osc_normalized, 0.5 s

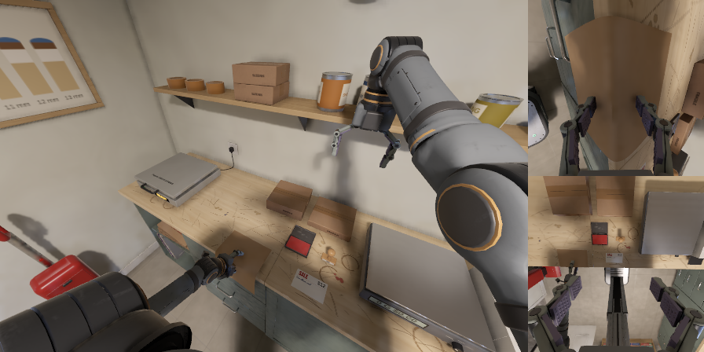R 604 31 515, 0 0 -100, 0 -100 0, 106. L 413 350 -9, 61 0 -79, 79 0 61, 67. Camera 128 45 764, 70 40 -60, 50 -87 0

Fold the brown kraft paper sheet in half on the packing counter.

[0.002, 0.000, -0.001, 0.000, 0.000, 0.000, -1.00, 0.007, -0.001, -0.009, -0.006, -0.108, -0.003, -0.21]
